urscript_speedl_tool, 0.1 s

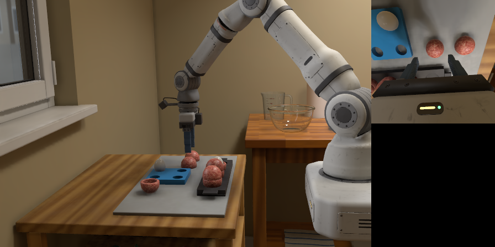R 0 356 1516, 0 100 0, 16 0 99, 68. Base. Camera 440, -1 18 98, 100 4 0

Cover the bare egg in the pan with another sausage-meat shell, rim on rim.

speedl(in_tool([0.012, 0.006, 0.010, 0.00, 0.00, 0.00]), a=5)
rq_move(96)
set_base([0.000, 0.000, 0.00])
